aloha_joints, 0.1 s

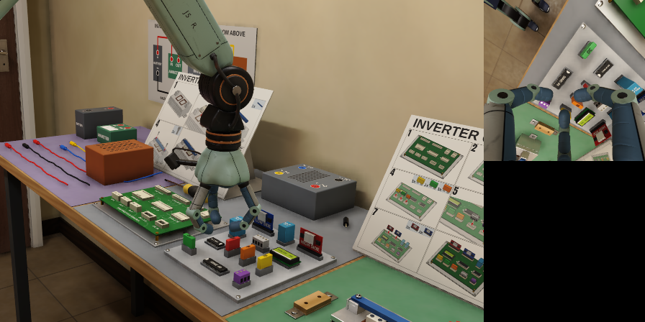R joints 15 27 111 4 35 -24, 426 -118 83, -1 0 -100, 99 11 -1, 34, tips 0 -27 133, 21 12 133, -21 12 133. Torso joints 268. Base. Camera -107 -766 451, 64 72 -28, 75 -65 5
[0.259, 0.465, 1.939, 0.064, 0.604, -0.421, 0.24, 0.000, -0.027, 0.133, 0.021, 0.012, 0.133, -0.021, 0.012, 0.133, 0.268, 0.000, 0.000, 0.000]

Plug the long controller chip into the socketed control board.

[0.258, 0.521, 1.943, 0.072, 0.546, -0.346, 0.19, 0.000, -0.027, 0.133, 0.011, 0.006, 0.126, -0.010, 0.006, 0.126, 0.268, 0.000, 0.000, 0.000]
